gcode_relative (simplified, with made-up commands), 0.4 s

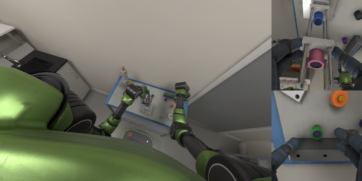R 580 -254 75, 0 0 -100, -9 100 0, 58, tips 0 -39 145, 12 37 146, -12 36 146. L 411 34 225, 0 -43 -90, 100 1 0, 45, tips 0 33 145, 12 -30 146, -12 -30 147. Base. Camera 95 23 910, 46 17 -87, 34 -94 0

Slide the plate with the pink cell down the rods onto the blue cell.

T1 G91 G1 X0.0 Y0.0 Z0.0 A0.0 B0.0 C0.0 S58.1
T2 G91 G1 X0.0 Y-1.2 Z-3.5 A7.3 B0.4 C0.0 S28.0
